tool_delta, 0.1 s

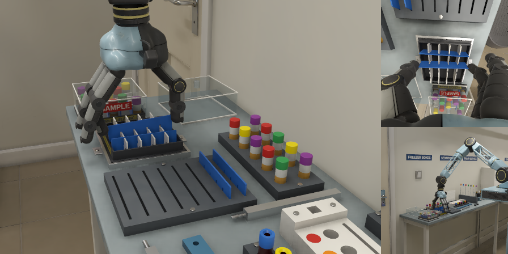R -91 309 731, 3 100 3, -94 4 -35, 118, tips 0 -73 176, 30 100 173, 0 68 179, -30 101 174. Camera 370, 1 41 91, 100 -1 0

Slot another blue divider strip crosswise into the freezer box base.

R501498502496500500485t500505501i500500500m500492501r500500500
